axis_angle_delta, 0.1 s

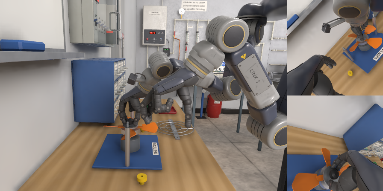R 574 6 117, -1 0 -100, 79 -61 -1, 32, tips 14 23 124, 24 69 125, 6 70 126, -10 42 58, -22 41 53. L 464 219 197, 0 0 -100, -97 26 0, 84, tips 15 3 124, 24 -97 126, 7 -96 125, -10 -40 66, -21 -39 59. Base. Camera 521 693 359, 1 -98 -21, -100 -1 2

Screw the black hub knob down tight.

right position: -0.1 0.0 0.1; rotation: -0.01 -0.01 1.00 29.0; gripper: 3.3; thumb: 0.0 -0.1 0.0; index: 0.0 0.1 0.0; middle: 0.0 0.0 0.0; ring: 0.0 -0.2 0.5; little: 0.1 -0.1 0.4
left position: 0.0 0.0 0.0; gripper: 8.5; index: 0.0 0.0 0.0; middle: 0.0 0.0 0.0; ring: 0.0 0.0 0.0; little: -0.1 0.0 0.0
base: 0.0 0.0 0.0
